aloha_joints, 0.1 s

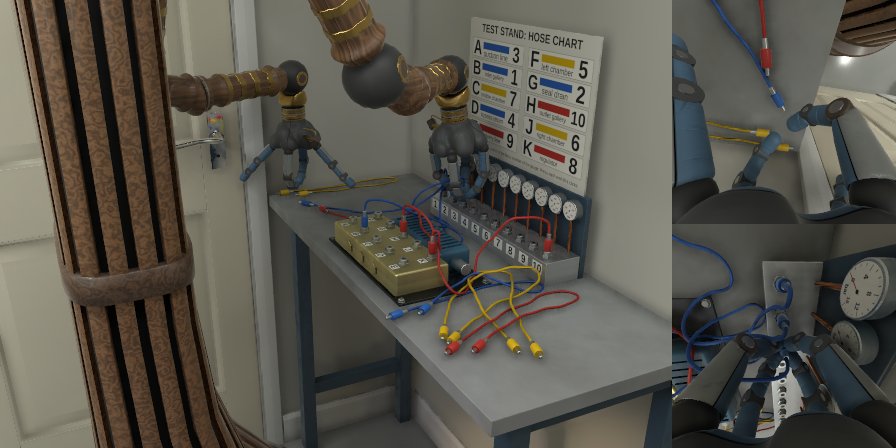R joints -14 27 -32 62 7 -79 89, 663 105 927, 17 -1 -99, 69 -71 12, 8, tips 0 -13 178, 13 0 178, 0 14 178, -14 0 178. L joints -5 -17 27 105 8 -89 32, 367 427 890, 0 0 -100, -59 -80 0, 18, tips 0 19 162, 144 0 160, 0 -19 163, -146 0 158. Torso joints 678. Camera -202 -1204 1485, 35 86 -38, 92 -39 -3
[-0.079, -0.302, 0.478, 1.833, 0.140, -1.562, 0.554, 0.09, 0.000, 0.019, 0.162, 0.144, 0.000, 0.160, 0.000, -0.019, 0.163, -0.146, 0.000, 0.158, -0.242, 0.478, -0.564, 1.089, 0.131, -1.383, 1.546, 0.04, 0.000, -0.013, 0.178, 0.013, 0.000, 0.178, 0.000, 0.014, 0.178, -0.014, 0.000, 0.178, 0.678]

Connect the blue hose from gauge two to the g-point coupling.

[-0.080, -0.301, 0.478, 1.834, 0.139, -1.564, 0.555, 0.09, 0.000, 0.018, 0.162, 0.146, 0.000, 0.157, 0.000, -0.018, 0.163, -0.146, 0.000, 0.158, -0.244, 0.479, -0.565, 1.074, 0.130, -1.371, 1.547, 0.00, 0.000, 0.017, 0.156, -0.027, 0.000, 0.144, 0.000, -0.026, 0.145, 0.026, 0.000, 0.145, 0.677]
